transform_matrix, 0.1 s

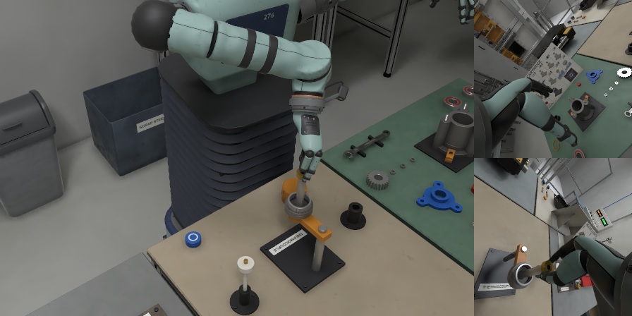R 553 -172 235, -3 -13 -99, 88 -48 3, 11, tips 13 23 105, 13 55 105, 5 38 53. L 371 389 351, 0 0 -100, -100 0 0, 81, tips 13 10 103, 18 -89 104, 3 -90 105. Base. Camera 1123 -684 925, -64 40 -66, 53 85 1
right matrix: 0.478 0.878 -0.034 0.553 0.868 -0.478 -0.134 -0.172 -0.134 0.034 -0.990 0.235; gripper: 0.011; thumb: 0.013 0.023 0.105; index: 0.013 0.055 0.105; middle: 0.005 0.038 0.053
left matrix: -0.001 -1.000 -0.001 0.371 -1.000 0.001 -0.002 0.389 0.002 0.001 -1.000 0.351; gripper: 0.081; thumb: 0.013 0.010 0.103; index: 0.018 -0.089 0.104; middle: 0.003 -0.090 0.105
base: 0.000 0.000 0.000

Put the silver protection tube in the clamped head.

right matrix: 0.478 0.878 -0.035 0.553 0.868 -0.478 -0.133 -0.172 -0.133 0.033 -0.991 0.197; gripper: 0.000; thumb: 0.014 0.035 0.102; index: 0.014 0.043 0.102
left matrix: -0.001 -1.000 -0.002 0.372 -1.000 0.001 -0.002 0.389 0.002 0.002 -1.000 0.350
